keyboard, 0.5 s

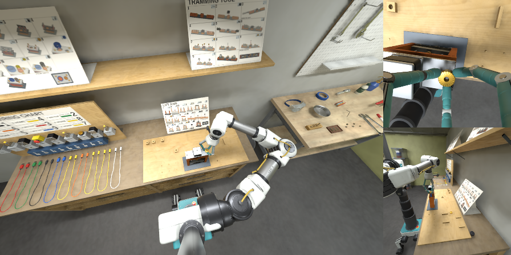R 105 852 351, -12 99 -3, 97 11 -21, 22, tips 0 -18 198, 15 8 198, -15 8 199. Base. Camera 1075, 0 84 54, 100 0 0

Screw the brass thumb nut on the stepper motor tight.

> r1 e6 x15
